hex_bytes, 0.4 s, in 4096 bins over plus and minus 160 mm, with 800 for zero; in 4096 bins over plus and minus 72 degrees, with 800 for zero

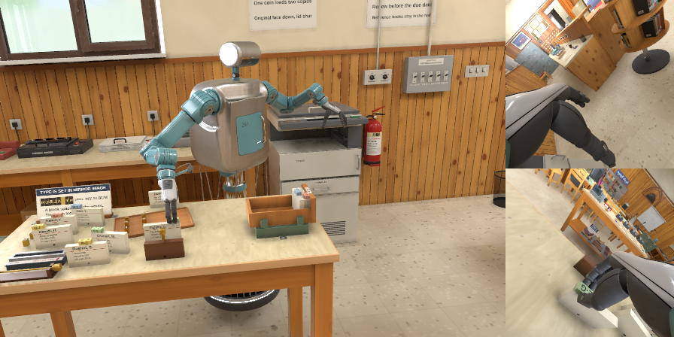R -304 540 1199, 0 100 -1, 12 -1 -99, 15, tips 15 30 125, 21 60 126, 4 61 126. L 432 411 2059, 0 100 0, -99 0 12, 96, tips 15 12 123, 21 -106 124, 4 -106 125. Base. Camera 631, -1 30 96, 100 5 0

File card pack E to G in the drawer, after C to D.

800800800800800800FF98188F37A47F47877C87FF7EE7E5800800800800800800000800800800800800800800800800800800800
